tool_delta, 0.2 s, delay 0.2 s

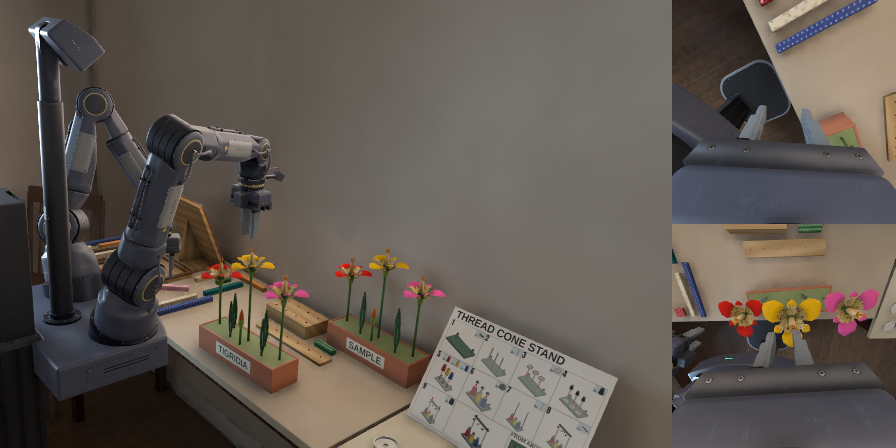R -186 539 1568, 0 100 2, 74 1 -68, 24. L -464 743 1720, -1 100 0, 97 1 24, 50. Base. Camera 925, 2 30 95, 100 -8 0

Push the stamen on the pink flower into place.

R499597518501499501500 L500500500 B500500500
